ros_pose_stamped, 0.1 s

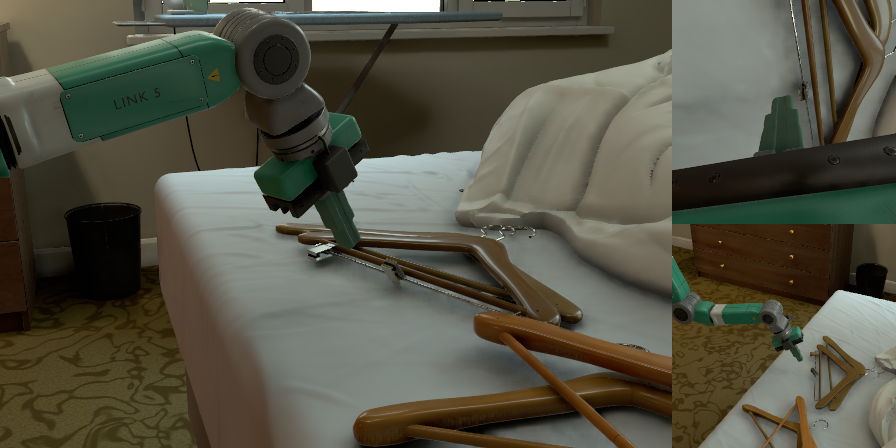R 541 141 69, 44 19 -88, 81 34 48, 0. Camera 274 -601 309, 31 91 -28, 94 -33 -1
pose: {position: {x: 0.5412, y: 0.1411, z: 0.0693}, orientation: {x: 0.535, y: 0.808, z: 0.205, w: 0.136}}
gripper: {position: 0.0000}

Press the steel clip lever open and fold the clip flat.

pose: {position: {x: 0.5777, y: 0.1437, z: 0.0653}, orientation: {x: 0.531, y: 0.787, z: 0.260, w: 0.178}}
